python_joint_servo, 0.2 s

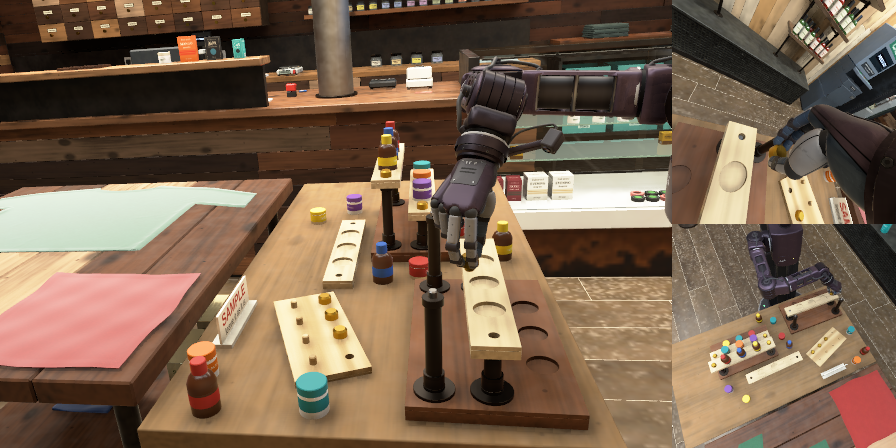R joints 92 3 -85 104 75 -63 31, 373 205 194, 2 -1 -100, 28 96 0, 15, tips 13 24 104, 20 50 105, 5 53 105, -8 35 47, -18 35 43. Torso joints 623. Base. Camera 297 849 477, 34 -87 -34, -94 -34 -7
arm.servo_j([1.614, 0.054, -1.477, 1.823, 1.301, -1.096, 0.549])
arm.gripper.move(0.015)
arm.move_thumb(0.013, 0.024, 0.104)
arm.move_index(0.020, 0.050, 0.105)
arm.move_middle(0.005, 0.053, 0.105)
arm.move_ring(-0.008, 0.035, 0.047)
arm.move_little(-0.018, 0.035, 0.043)
torso.move(0.623)
base.move(0.000, 0.000, 0.000)

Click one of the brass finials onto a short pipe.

arm.servo_j([1.582, -0.043, -1.498, 1.792, 1.277, -1.073, 0.539])
arm.gripper.move(0.000)
arm.move_thumb(0.015, 0.041, 0.098)
arm.move_index(0.018, 0.042, 0.102)
arm.move_middle(0.004, 0.043, 0.101)
arm.move_ring(-0.009, 0.036, 0.046)
arm.move_little(-0.018, 0.035, 0.042)
